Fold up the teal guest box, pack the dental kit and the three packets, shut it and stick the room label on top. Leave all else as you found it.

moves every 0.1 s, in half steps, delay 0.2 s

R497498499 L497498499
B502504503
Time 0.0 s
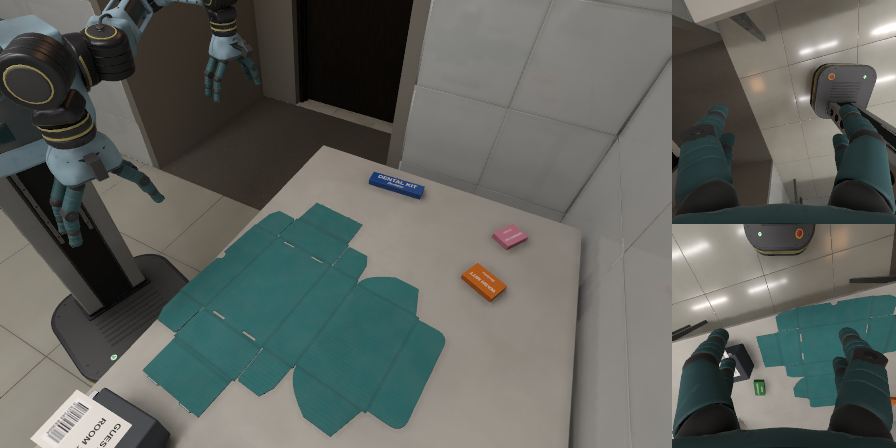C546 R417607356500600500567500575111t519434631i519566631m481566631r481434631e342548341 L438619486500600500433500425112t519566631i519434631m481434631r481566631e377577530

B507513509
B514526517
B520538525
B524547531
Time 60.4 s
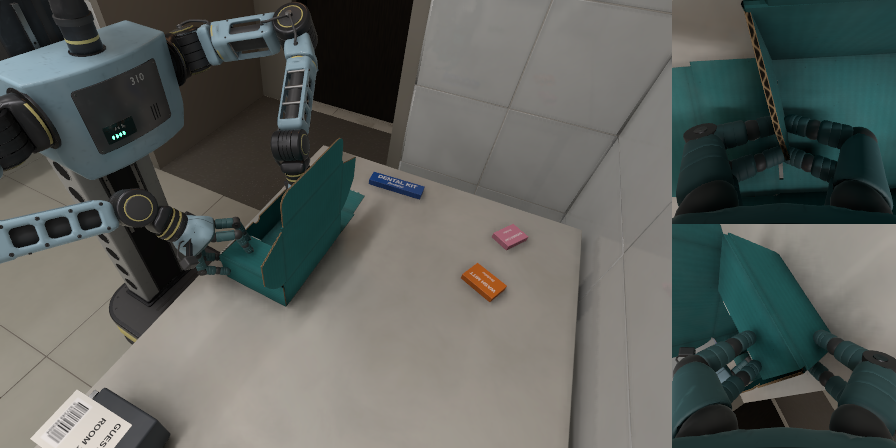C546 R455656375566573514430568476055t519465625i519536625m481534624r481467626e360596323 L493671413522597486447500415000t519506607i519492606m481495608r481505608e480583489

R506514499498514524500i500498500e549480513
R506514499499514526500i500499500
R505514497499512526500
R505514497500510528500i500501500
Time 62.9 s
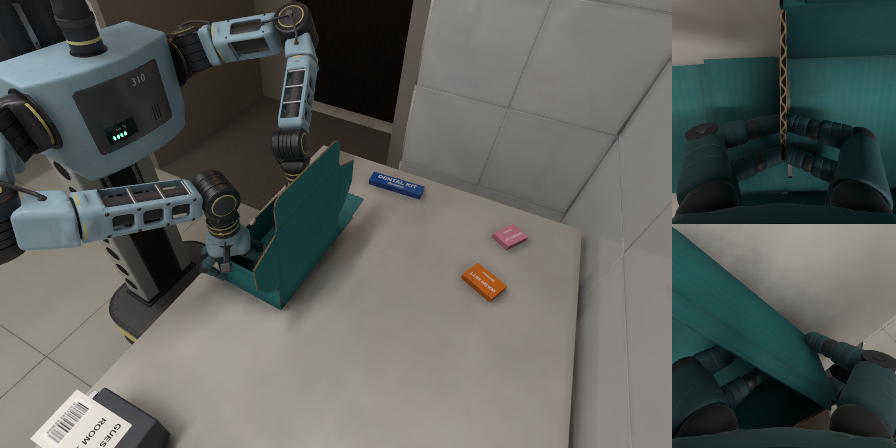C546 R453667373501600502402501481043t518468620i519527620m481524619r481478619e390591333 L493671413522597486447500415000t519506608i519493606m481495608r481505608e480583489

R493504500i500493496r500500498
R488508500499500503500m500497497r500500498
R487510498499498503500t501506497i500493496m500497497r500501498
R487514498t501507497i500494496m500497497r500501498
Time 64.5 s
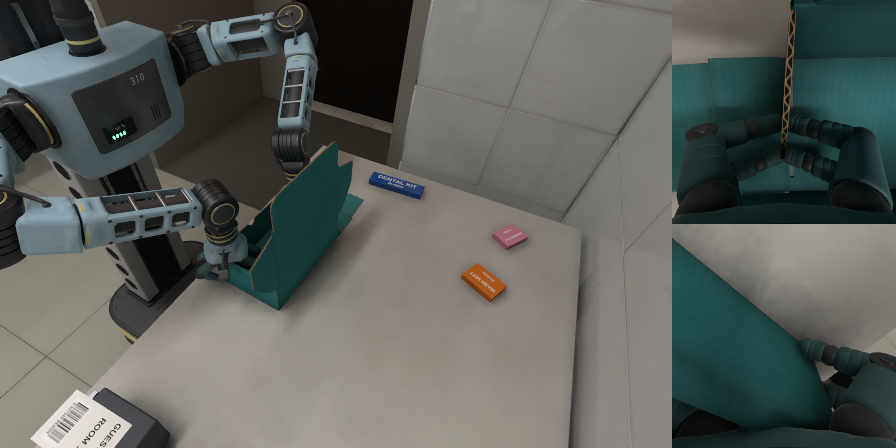C546 R451672373499600501402499479025t519478608i519520607m481516605r481485606e390593333 L493671413522597486447500415000t519506608i519493607m481495608r481505608e480583489

R501518502i500498501m500500501r500498501
R501520502i500498500m500502503r500497502
R501524502t500501500
R499526503i500498500m500502502r500497501
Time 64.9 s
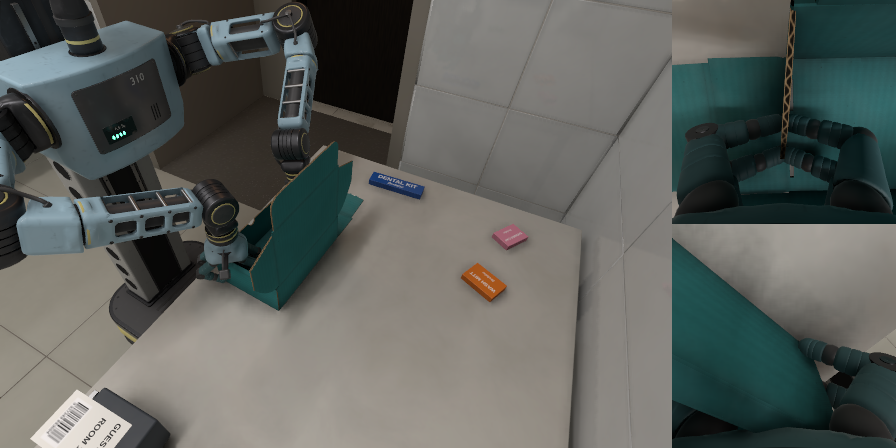C546 R451672373499600501402500479025t519478608i519520608m481517605r481484606e391593333 L493671413522597486447500415000t519506608i519493607m481495608r481505608e480584489

R498528501i500499500
hold
Rt500499500m500501500
hold
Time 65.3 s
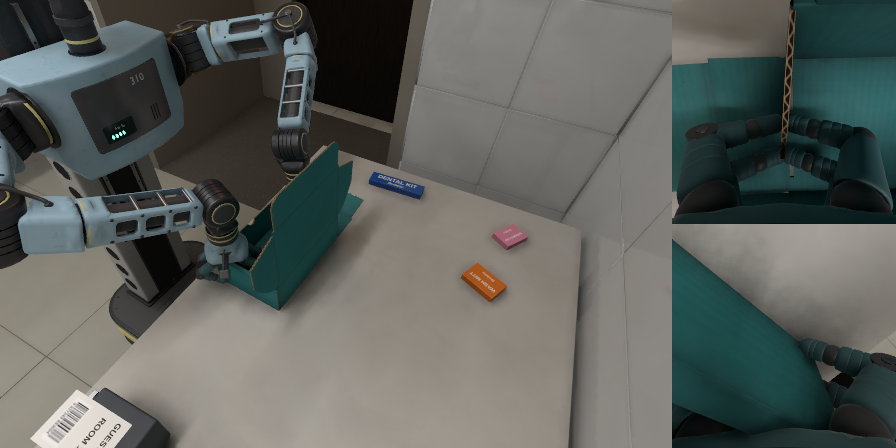C546 R451673373500600500402500480026t519479608i519521607m481519607r481481608e391593334 L493671413522597486447500415000t519506608i519493607m481495608r481505608e480584489

hold
hold
R497504495t500501500i500498500m500499500 L498508501
R496488489t500502499i500496499m500498499r500502499 L498516501
R497474488i500497500m500499500r500501500
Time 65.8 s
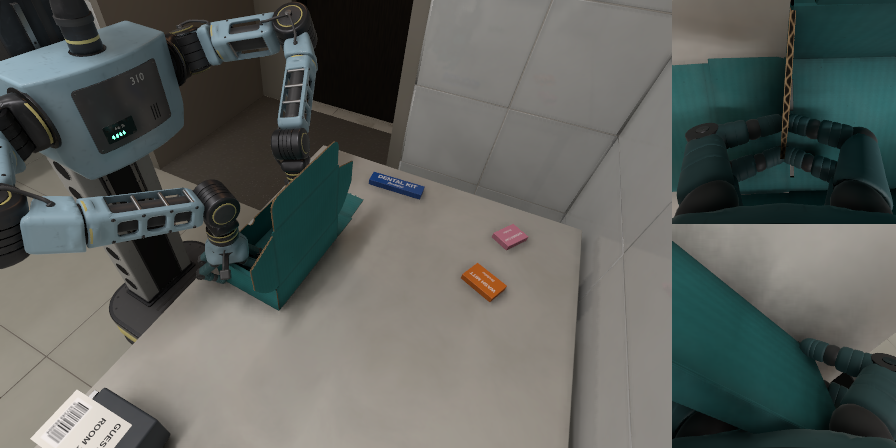C546 R451673373499600499402499480027t519478608i519521607m481519607r481480608e391594334 L493671413522597486447500415000t519506608i519493607m481495608r481505608e480584489

R497466490506500499500t500498501i500502502m500504502r500496502
R502464496505502488500t500495503i500507504m500508504r500492504
R510468501505506476500t500495503
R514472504503508470500t500496502r500495502 L499508503
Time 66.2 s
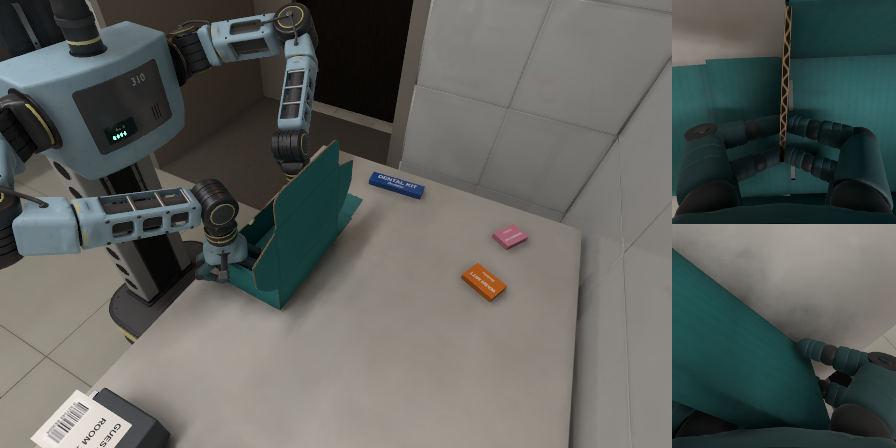C546 R451670371499600501402499480024t519478608i519519607m481519608r481481608e389593333 L493671413522597486447500415000t519506607i519493605m481495608r481505608e480584489

R516474504504508467500t500497501 L499504503
R516474504505508465500 L499500503
R516476504503508466500i500501500 L501498502
R512482505504506475500i500499500r500501500 L501498502500498500500
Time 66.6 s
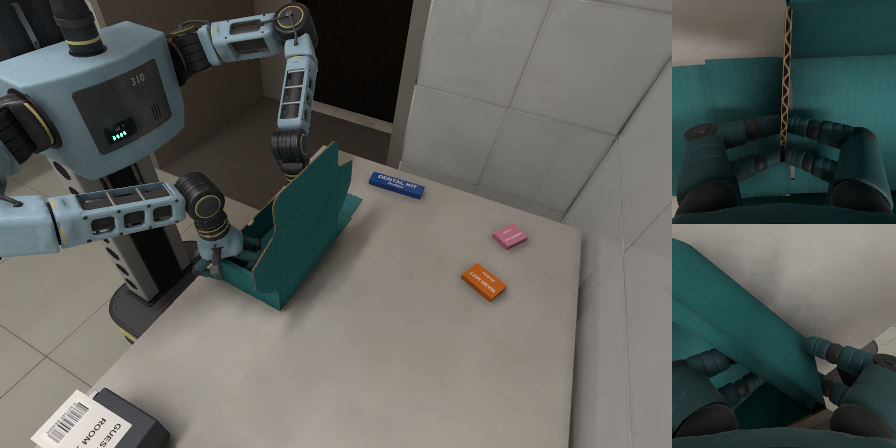C546 R453666371511599503402511483036t519473611i519526611m481526611r481474611e384591330 L493671413522597486447500415000t519506607i519493605m481495608r481505608e480584489

R506490503501504490500t500503499i500495498m500495498r500504498
R500502500499500510500t500506497i500491496m500491496r500508496
R493512500497498527500t500509495i500488494m500487493r500511494
R490520499497496539500t500508496i500490495m500488494r500509496e548498523
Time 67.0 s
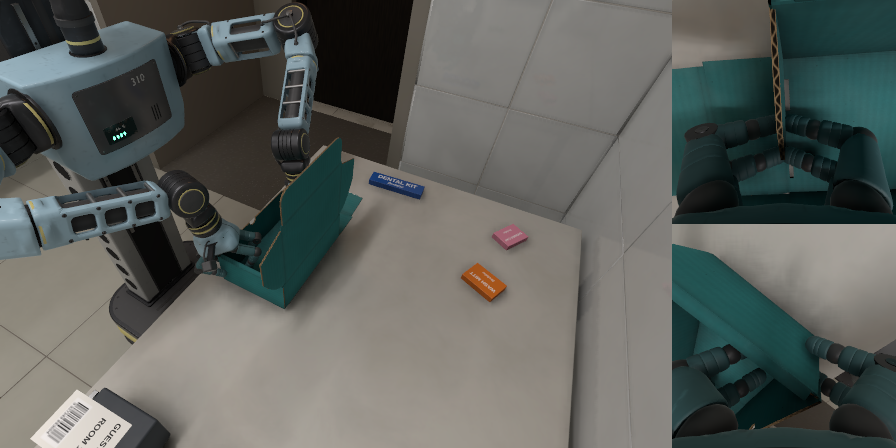C546 R456662372528596504405528487038t519472612i519527611m481528612r481474611e379591328 L493671413522597486447500415000t519506608i519493606m481495608r481505608e480584489

R488520500498494540500t500509495i500489494m500488493r500509495e553500527
R487518501498494536500m500490495r500507497e544502523 Li500509495
R484518500497494527500t500506497i500493497e534504519
R484516500498494517500i500494498m500493497r500503500
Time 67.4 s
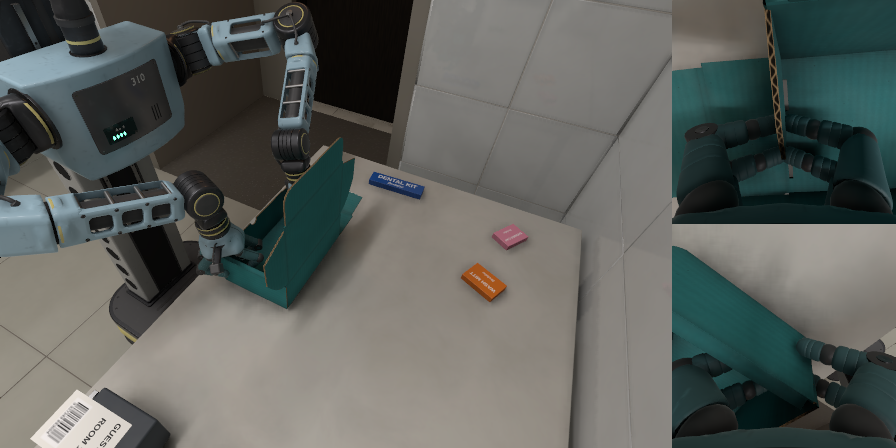C546 R454665371511599503402512484021t519480608i519518607m481519608r481485606e385590331 L493671413522597486447500415000t519506608i519493607m481495608r481505608e480583489

R484516500t500505498
R490516506500496504500t500506499i500494498m500494498r500502501
R494518513t500506498r500502500
R496522514
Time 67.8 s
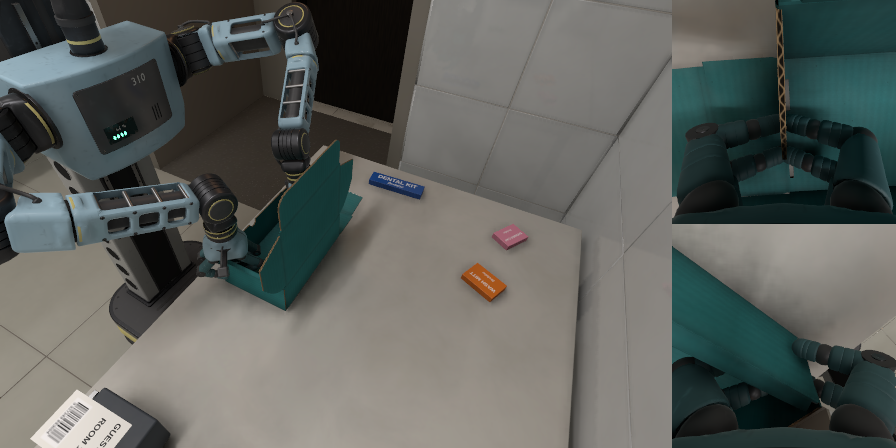C546 R452668371500600502402500480016t519482607i519514607m481514606r481490604e389591333 L493671413522597486447500415000t519506608i519493607m481495608r481505608e480583489

R499526510500502500500m500498500
R500530507i500494497m500497498
R499532505
R499530505
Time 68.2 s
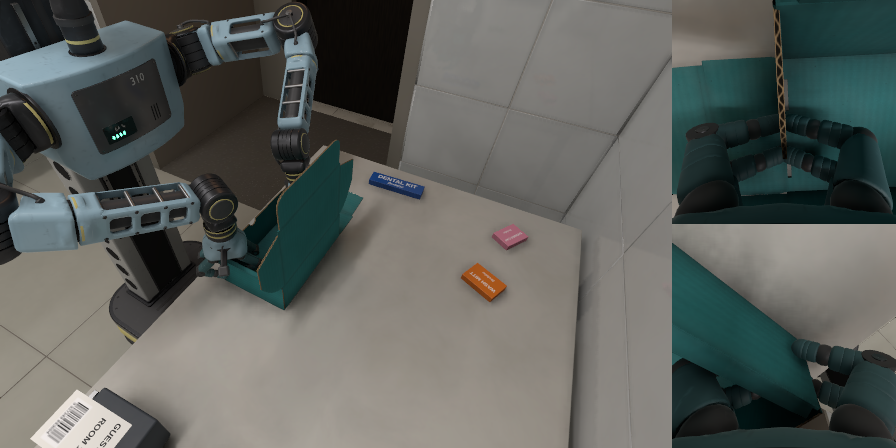C546 R451669372499600502402500479014t518483607i519514605m481512606r481491604e390591333 L493671413522597486447500415000t519506608i519493607m481495608r481505608e480583489

R499530505
R499530505
hold
hold
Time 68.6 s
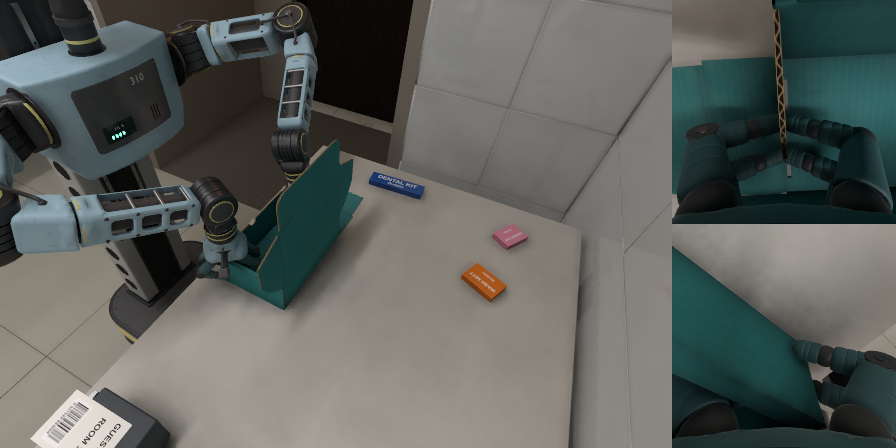C546 R451671372500600501402500479015t518484607i519515604m481511604r481490604e390592333 L493671413522597486448500415000t519506608i519493607m481495608r481505608e480584489

hold
R496522498t500503499i500495501m500499501r500501501
R495526491i500496501m500500501r500500501
R495528491t500502500m500501502r500499502
R495526491i500497501
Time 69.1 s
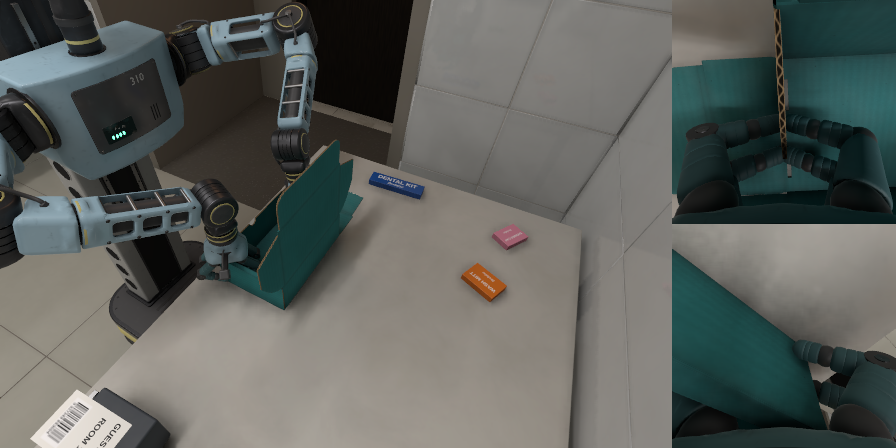C546 R451672372500600502402500479015t518484607i519515605m481511605r481490604e390593333 L493671413522597486448500415000t519506608i519493607m481495608r481505608e480584489

R496526493m500501501
R494528494r500499501
R494528494t500501500
Ri500498501r500499501 Lt500494497i500509494
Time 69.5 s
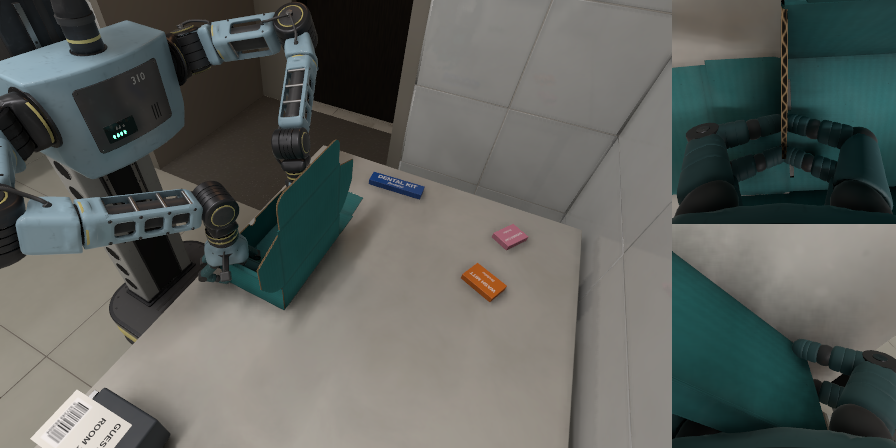C546 R452673372500600501402500478015t518484607i519515606m481512606r481489605e390593333 L494671414522597486448500415000t519506608i519493607m481495608r481505608e480584489

hold
Rm500501500
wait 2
R502506492504498502500t500501500i500499500 L496508498t500492493i500512489m500511491r500489491
R507488489504496502500t500499500i500500499m500499500 L496514498t500491492i500513488m500512490r500488490
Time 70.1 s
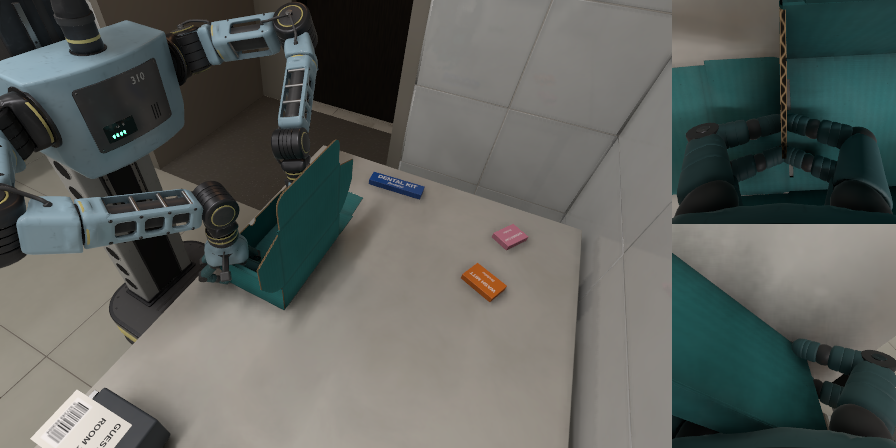C546 R452673372500600500402500479015t518483607i519514606m481513606r481488606e390593333 L493671413522597486447500415000t519506609i519493607m481495608r481505608e480584489

R510476489t500498500i500502500m500502500r500498500 L496516498i500514488
R508466493504498500500t500499500i500501500m500501500r500499500 Lt500491494i500513490
R507462500503502489500t500498500i500502500m500503500r500497500 L498510504
R512466505504506479500t500496500i500504499m500506500r500494500
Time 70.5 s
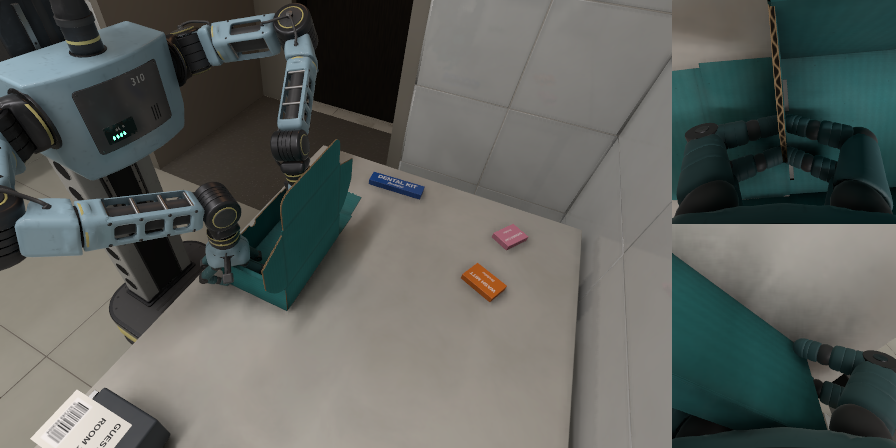C546 R453671370499600501403499477018t518481607i519516607m481513606r481488606e390593333 L493672413522596486448500415000t519506607i519494605m481495607r481505608e480584489

R515472505505508469500t500492504i500510503m500511503r500488503 L499508503
R515474505506508466500t500491505i500511503m500511504r500489504 L499504503
R515474505505508465500t500491505i500510504m500510504r500491504 L499500503
R515476505504508467500i500507503m500506503 L499496503
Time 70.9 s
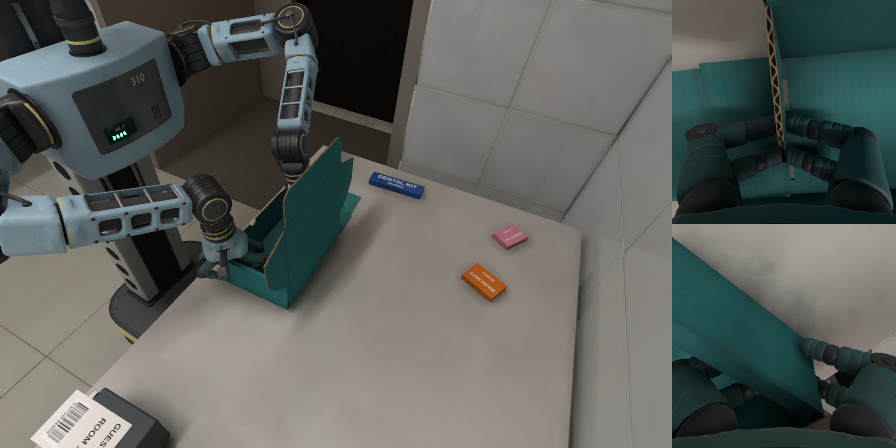C546 R455666371511599503403511479031t518476609i519523609m481521608r481480608e387591331 L493671413522596486448499415000t519506607i519493605m481495607r481505608e480584489

R512482505504506475500t500498501m500502502
R506490503503504489500i500502500m500499500r500499500
R500502500501506509500t500506498i500491496m500491496r500507497
R496512498497508527500t500511495i500483491m500484491r500514492
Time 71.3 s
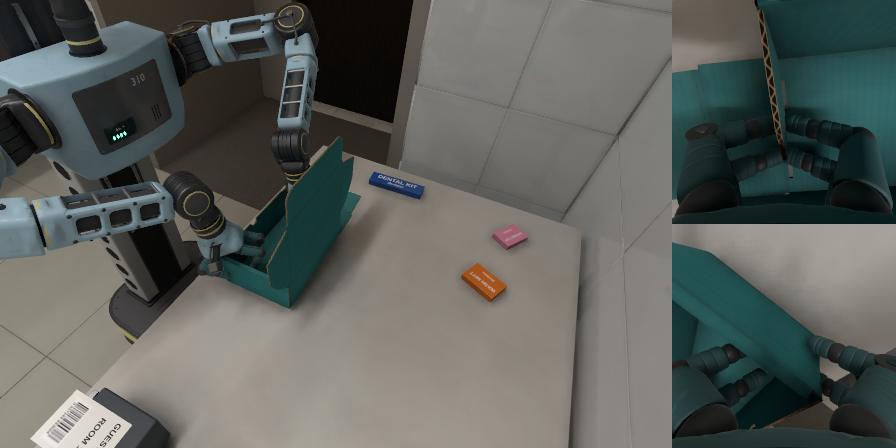C546 R457662371528596505405528483042t519471613i519529613m481528612r481474611e381591328 L493671413522597486448500415000t519506608i519493606m481495607r481505608e480584489

R494520497497504539500t500514493i500479487m500480487r500518489
R490522499497500541500i500484490m500484490r500513492e558498531
R487520501495490535500t500511492i500485491m500484492r500513494 L498502501
R484516500496486528500m500487494r500508498
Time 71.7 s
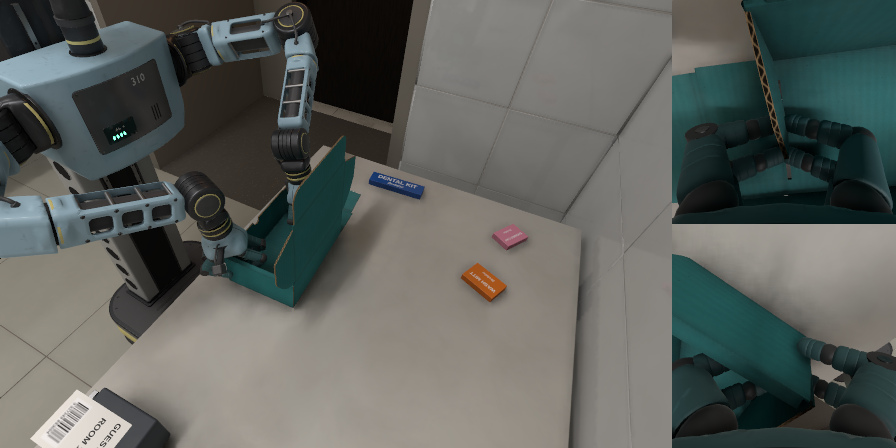C546 R457665371514599504402515486022t518479609i519518607m481516606r481487603e384591330 L493671413522597486448500415000t519506608i519493606m481495607r481505608e480583489

R484516500498486517500i500488493m500489495r500505499
R484516500499492510500t500508496m500491496
R482516508500498504500i500490493r500504498
R478520518499504503500
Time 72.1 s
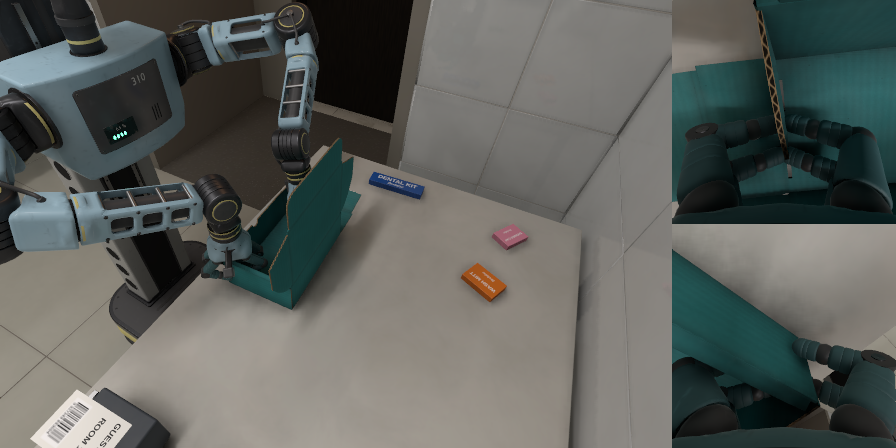C546 R454667371500600502402501478016t518482607i519514607m481512606r481493602e390591333 L493671413522597486448500415000t519506608i519493606m481495607r481505608e480583489

R482524517501506502500
R488530512t500507496i500490492m500491493r500504500
R492534507
R492538507
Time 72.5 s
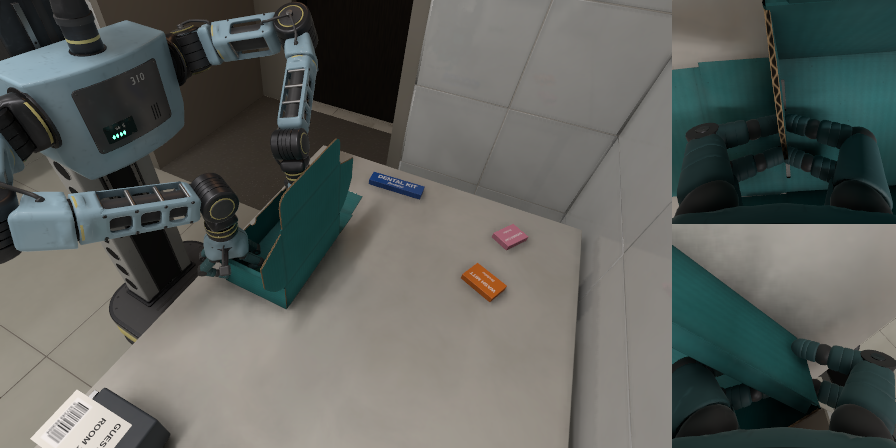C546 R452668372500600502402500479015t518483607i519514606m481511606r481492601e390591333 L493671413522597486447500415000t519506608i519493606m481495607r481505608e480583489

R492540507
R492542507
hold
R494540506i500491497m500493497r500506499
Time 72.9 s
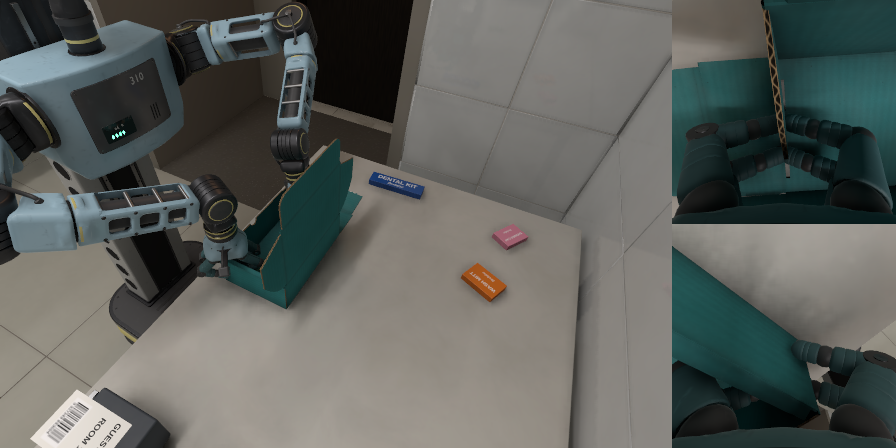C546 R452669372501600502402501479015t518482607i519514603m481510603r481491602e390592333 L493671413522597486447500415000t519506608i519493607m481495607r481505608e480584489

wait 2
R501542497500498504500t500506496i500493498m500495499r500505500
R505544488500496504500t500504498i500495501m500497501r500503502
R506546487t500502499i500497502m500499502r500501503
R505538488499498503500i500498502m500500502r500500503
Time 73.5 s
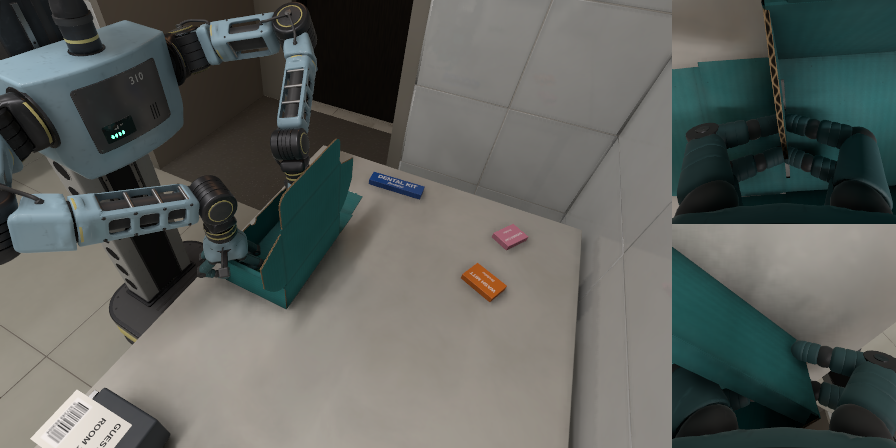C546 R452669372501600503402501478015t518482607i519514603m481510603r481490602e390592333 L493671413522597486448500415000t519506608i519493607m481495607r481505608e480584489

R502530492t500501500i500499502m500500502r500499502
R500528493i500500501m500501502
R500528493t501500500r500498502
Ri500500501m500501501
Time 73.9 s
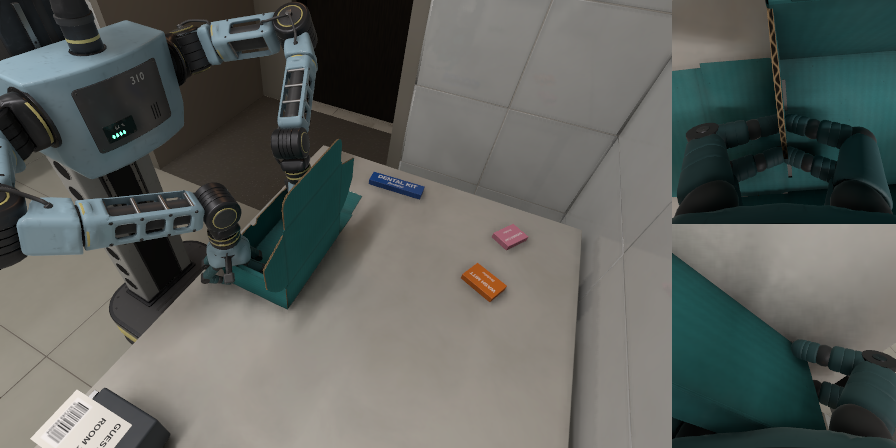C546 R453673372500600502403500476015t518483607i519514605m481511604r481490605e391594333 L493671414522597486448500415000t519506608i519493607m481495607r481505608e480584489

Rt500499500
hold
Ri500500501r500499500
Rm500501501
